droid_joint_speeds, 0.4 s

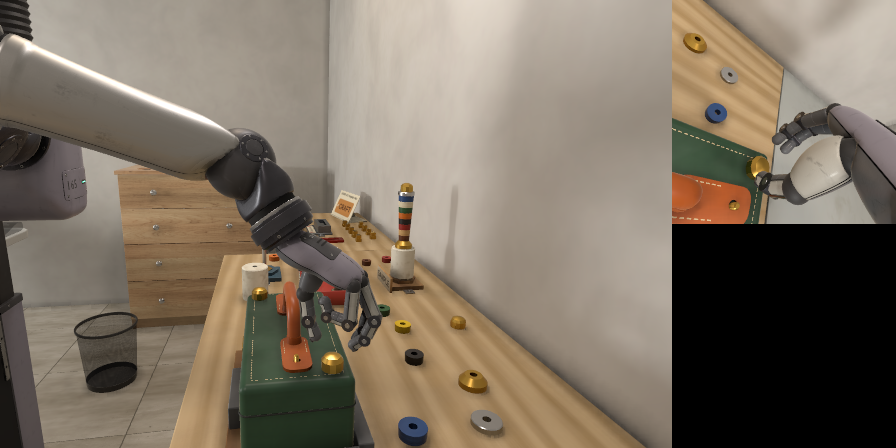R joints 143 70 20 100 69 45 -119, 521 -390 962, 0 0 -100, 91 -40 0, 30, tips 12 18 104, 19 61 105, 5 61 105, -9 34 55. Torso joints 793. Base. Camera 451 -782 1168, 17 96 -21, 99 -17 2

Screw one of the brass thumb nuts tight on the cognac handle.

[-0.12, -0.01, -0.02, -0.01, -0.11, -0.11, 0.11, 0.65, 0.000, -0.008, 0.000, 0.002, 0.000, 0.000, 0.000, 0.000, 0.003, 0.000, 0.000, 0.002, 0.000, 0.000, 0.000, 0.000]
